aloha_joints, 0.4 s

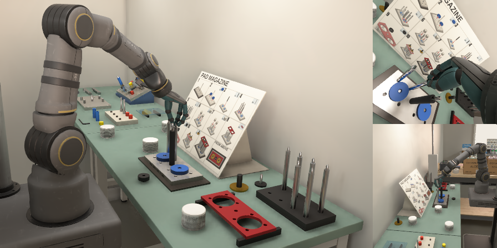R joints -27 5 8 113 -38 36 61, 453 209 1000, 1 0 -100, 100 -1 1, 2, tips 13 31 105, 21 44 105, 5 47 106. Torso joints 525. Base. Camera -48 -817 1340, 45 85 -29, 89 -46 3
[-0.469, 0.089, 0.137, 1.974, -0.663, 0.628, 1.066, 0.02, 0.013, 0.031, 0.105, 0.021, 0.044, 0.105, 0.005, 0.047, 0.106, 0.525, 0.000, 0.000, 0.000]

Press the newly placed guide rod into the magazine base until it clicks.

[-0.411, 0.030, 0.110, 1.945, -0.539, 0.659, 0.878, 0.25, 0.013, 0.022, 0.105, 0.020, 0.056, 0.105, 0.005, 0.058, 0.106, 0.525, 0.000, 0.000, 0.000]
